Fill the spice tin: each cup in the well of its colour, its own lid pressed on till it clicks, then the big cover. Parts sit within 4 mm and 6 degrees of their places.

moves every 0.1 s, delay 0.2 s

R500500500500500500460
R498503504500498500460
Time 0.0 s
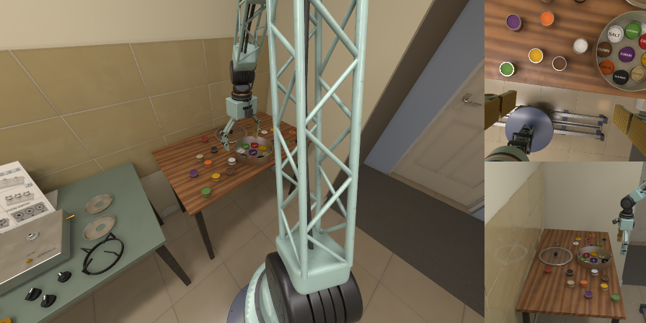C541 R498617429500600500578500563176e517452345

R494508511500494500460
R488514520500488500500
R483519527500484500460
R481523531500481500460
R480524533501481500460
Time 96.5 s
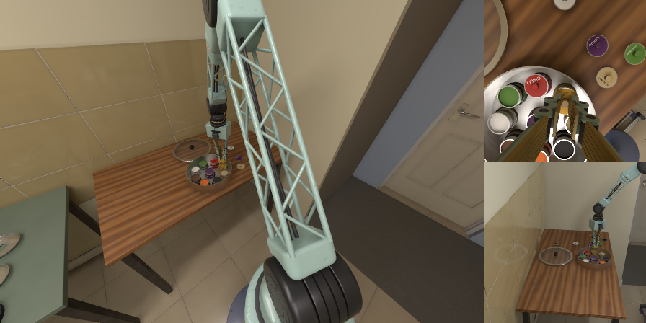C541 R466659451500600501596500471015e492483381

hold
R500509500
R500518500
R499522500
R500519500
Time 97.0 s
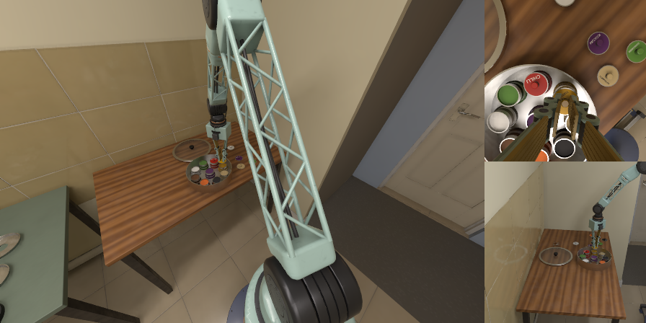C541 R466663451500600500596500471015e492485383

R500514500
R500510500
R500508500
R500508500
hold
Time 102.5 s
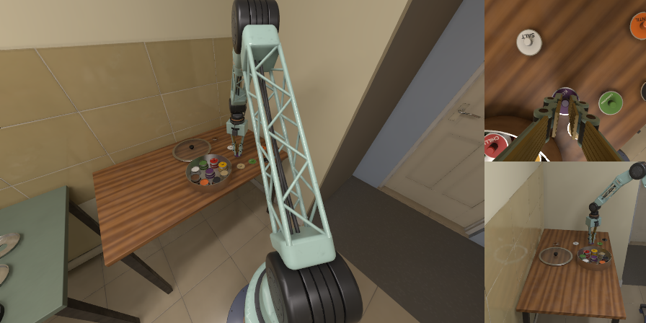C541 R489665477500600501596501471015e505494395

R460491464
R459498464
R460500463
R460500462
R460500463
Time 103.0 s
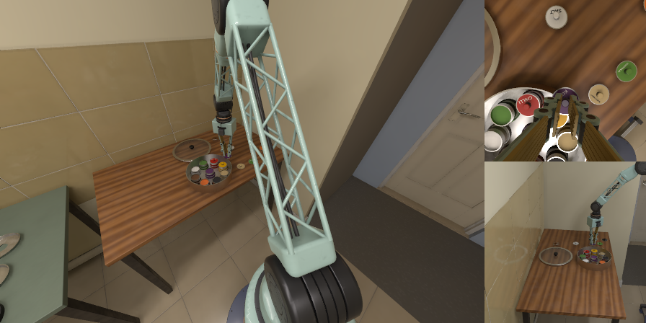C541 R469659459501600501596500471015e493485383

R462501464
R464501467
R472500475
R482500483
R492500492
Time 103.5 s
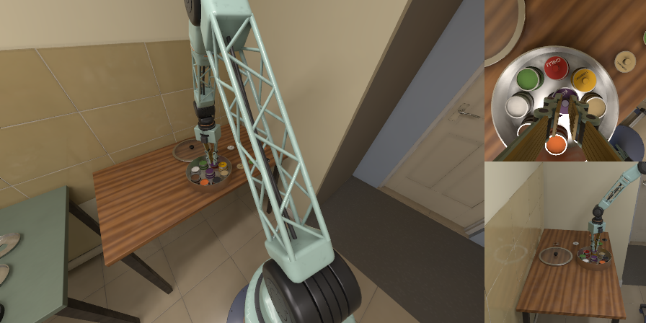C541 R450659441501600501596500471015e481481374

R497501497
hold
hold
R500508501
R500517500
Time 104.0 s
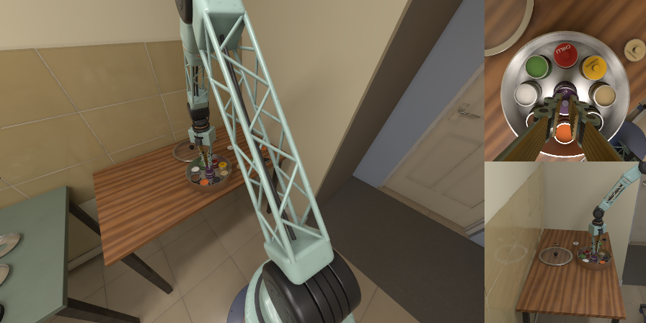C541 R446659437500600500596500471015e480481374

R500522500
R500519500
R500514500
R500510500
R500506500
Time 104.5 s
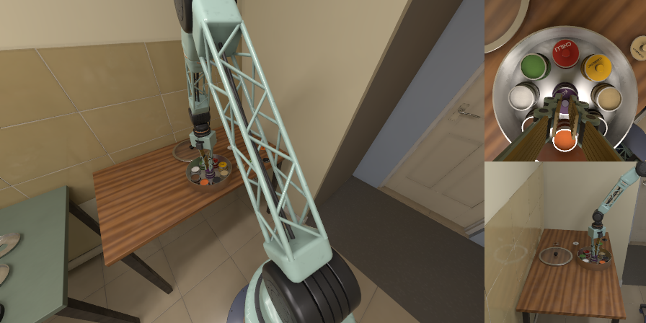C541 R446668437500600499596500471015e477487378

R500508500
hold
hold
hold
R499503500500500500517
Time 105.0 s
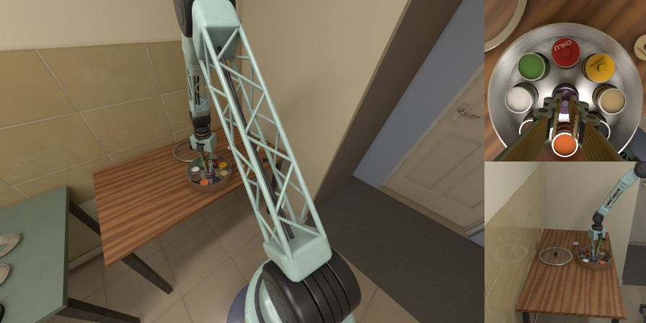C541 R446670437500600500596500471015e477487379

R499501500
R500500500
hold
hold
hold
hold
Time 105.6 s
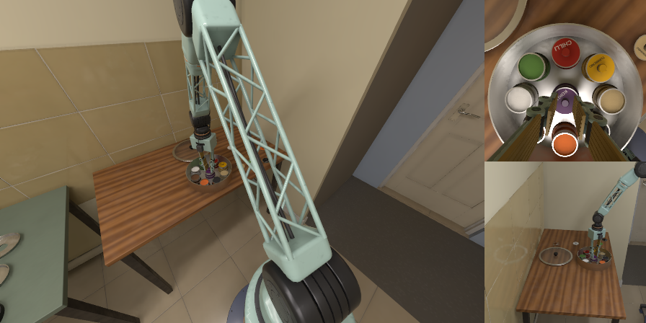C541 R446669437500600500596500471032e477487379

hold
R500493500
R502484501
R510477508
R519478516500501500512
R531483525
R539487531
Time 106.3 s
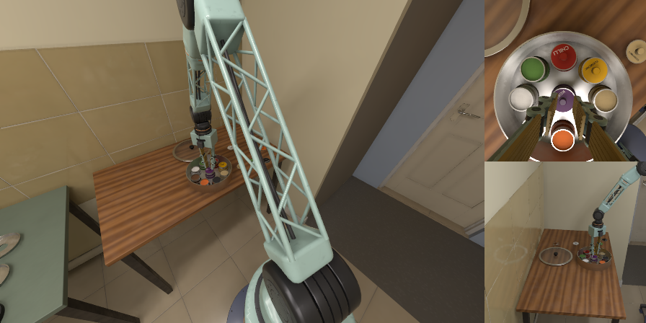C541 R450662440500600500596500470032e482483376

R543493534
R543497535
R543499534
R543499534
R543500534
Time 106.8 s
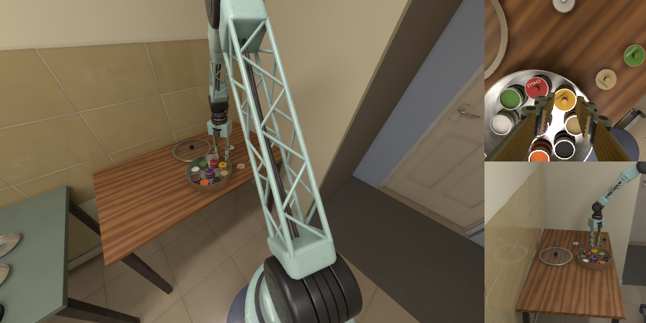C541 R469658456499600499595501470044e494484382

R543501534
R543501534
R542500534
R542501534
R543501534
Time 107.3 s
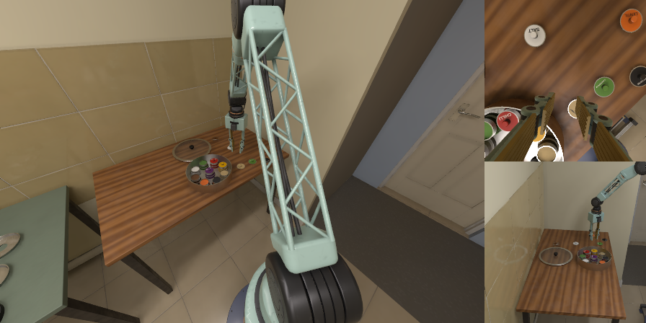C541 R494657476499600499595501470044e511491394

R543501534
R543501534
R543501534
R543504534
R542507534
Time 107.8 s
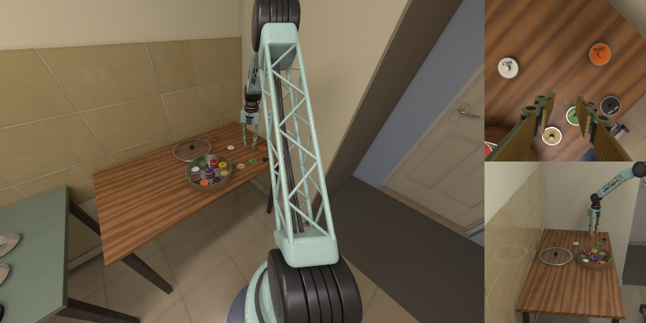C541 R517658494499600499595501470044e524500403

R541512533
R537518530
R531523525
R519525516
R508521507
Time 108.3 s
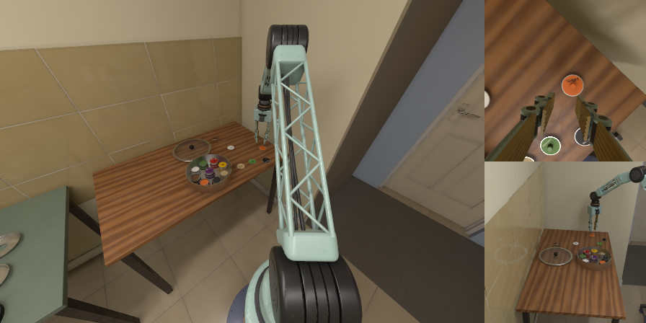C541 R536663509499600498595500470044e534512411

R501512502
R500504500
hold
hold
R500510500
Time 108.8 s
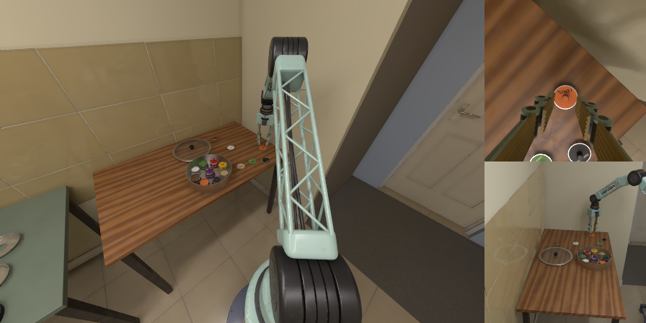C541 R539670512500600500595500470044e537519415

R500519500
R500523500
R499518500
R500510500
hold
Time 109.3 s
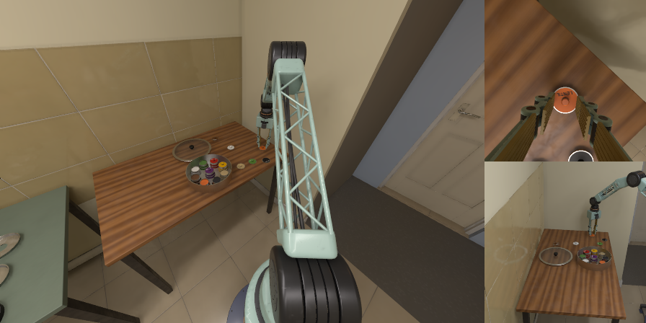C541 R539678512500600500595500470044e537523418

hold
R500500500500500500460
R500500500500500500460
R500500500500500500460
R500500500500500500465
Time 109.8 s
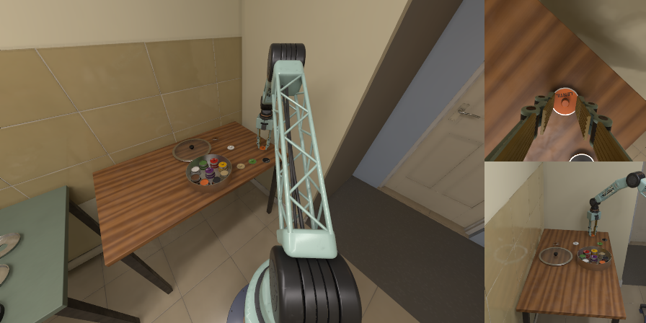C541 R539679512500600500595500470035e537523418

hold
hold
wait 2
R499491500
R498481499
R492469492
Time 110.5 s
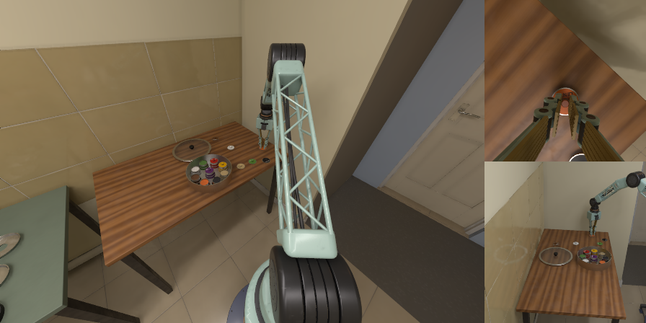C541 R539679512500600500595500470015e537523417

R485465484
R475466474
R467474467
R462484463
R460490461
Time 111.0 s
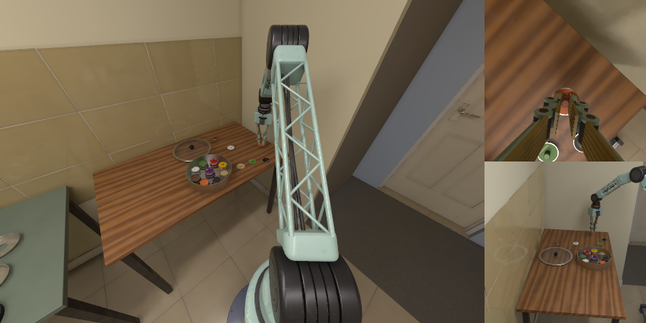C541 R531663504500600502595501470015e531506407

R460495460
R460498460
R460499460
R460500460
R460500459
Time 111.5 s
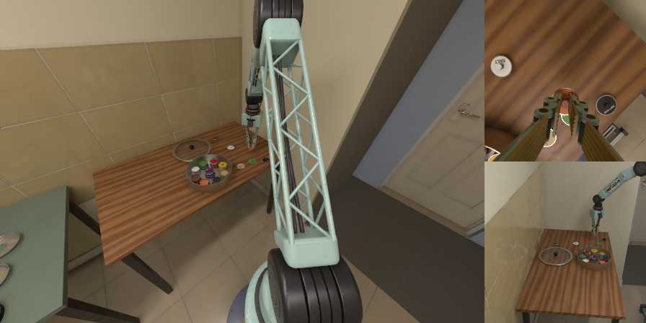C541 R513659486501600502595500470015e521494398

R460500460
R460500460
R460500460
R460500460
R459501460
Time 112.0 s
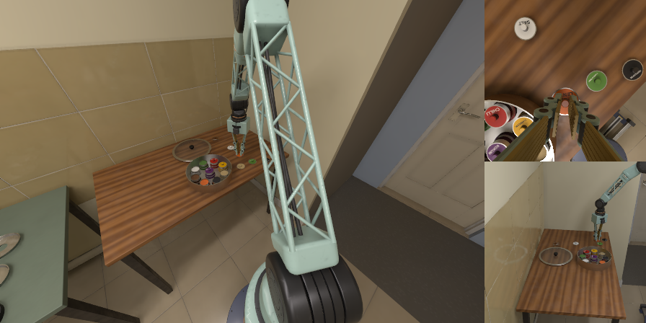C541 R490659462501600502595500470015e505484386

R459500460
R460500460
R460500460
R460500460
R460501460
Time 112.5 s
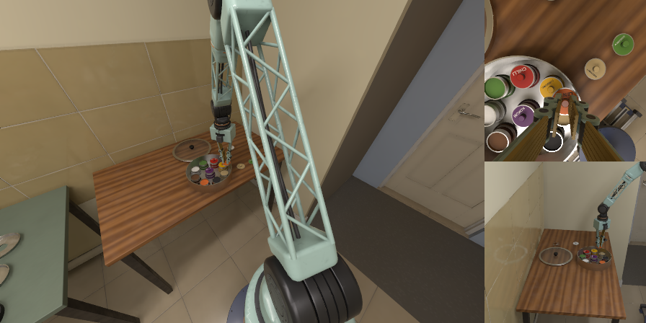C541 R469659441501600501595499470015e492478375

R460501461
R461500462
R464500465
R473500472
R481500482
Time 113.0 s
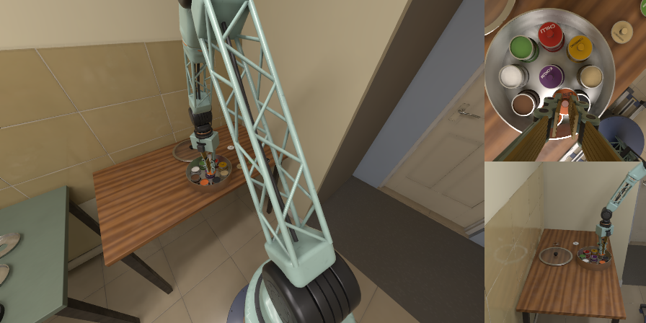C541 R449659420501600501595499470015e478474364

R491501491
hold
R500501500
hold
R500501500
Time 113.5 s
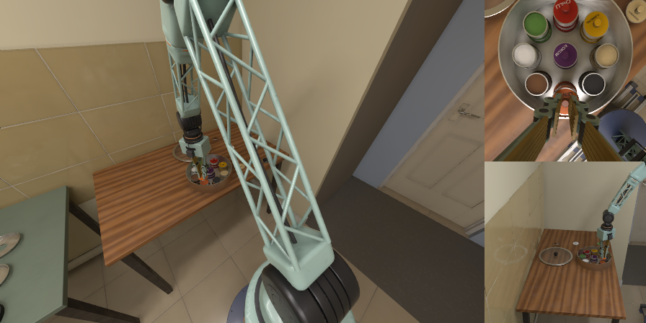C541 R442659413500600500595500470015e475474362

R500508500
R500516500
R499521501
R500519500
R500514500
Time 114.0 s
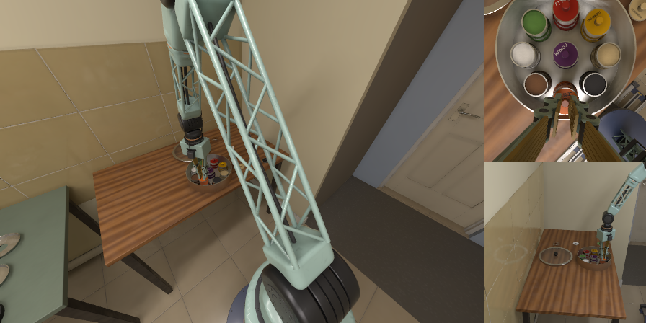C541 R442663413500600500595500470015e474476364

R500510500
R500507500
R500507500
hold
hold
